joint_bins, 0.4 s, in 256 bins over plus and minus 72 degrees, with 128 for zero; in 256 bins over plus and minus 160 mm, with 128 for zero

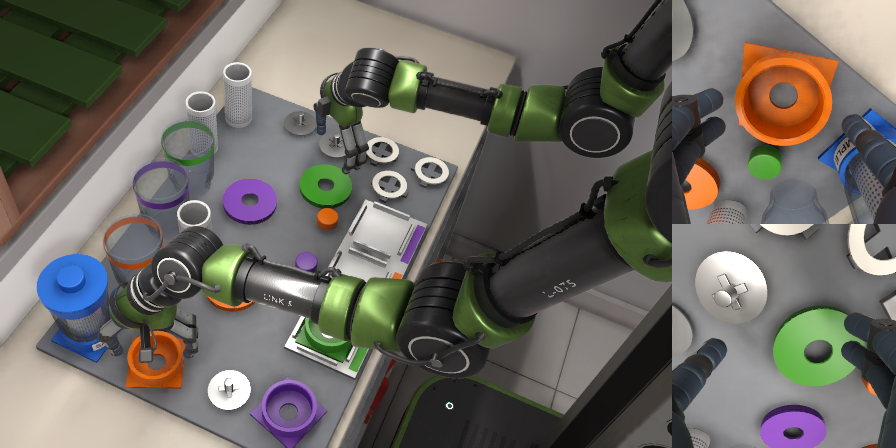R joints -6 4 83 -28 -57 -132, 540 -218 875, -1 1 -100, -84 55 1, 87, tips 0 -53 145, 12 52 147, -12 51 147. L joints 3 17 64 -24 -47 -142, 621 280 869, 0 0 -100, 86 51 -1, 88, tips 0 53 146, 12 -52 147, -12 -52 147. Torso joints 788. Base. Camera 233 692 1918, 18 -57 -80, -91 -41 9

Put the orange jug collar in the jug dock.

136 132 122 128 129 128 177 128 128 128 128 128 128 128 128 128 128 128 128 128 128 128 178 128 128 128 128 128 128 128 128 128 128 128 128 128
